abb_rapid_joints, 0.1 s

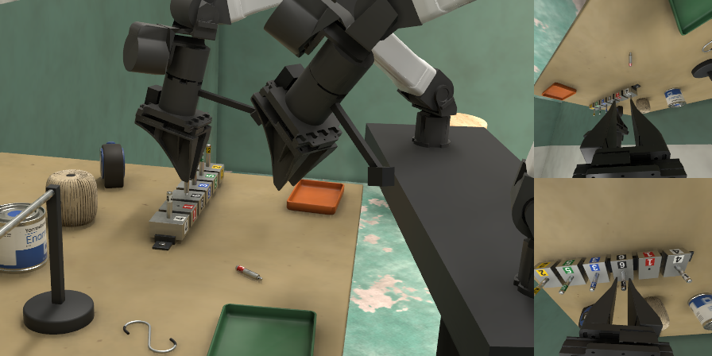R joints 29 54 49 67 98 50, 495 -51 67, 21 -3 -98, 37 93 5, 18. L joints 16 -12 129 28 72 -24, 356 177 139, 44 -44 -78, 71 70 0, 24. Camera 418 1121 461, -4 -95 -32, -100 2 4
T_ROB_R: MoveAbsJ [28.6,54.1,49.4,66.5,97.6,49.8], vmax, fine, tool0;
T_ROB_R: g_MoveTo 18.0;
T_ROB_L: MoveAbsJ [16.3,-11.5,128.6,28.0,72.3,-23.6], vmax, fine, tool0;
T_ROB_L: g_MoveTo 23.7;

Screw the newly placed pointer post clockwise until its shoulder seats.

T_ROB_R: MoveAbsJ [28.9,54.1,49.2,63.8,94.0,24.7], vmax, fine, tool0;
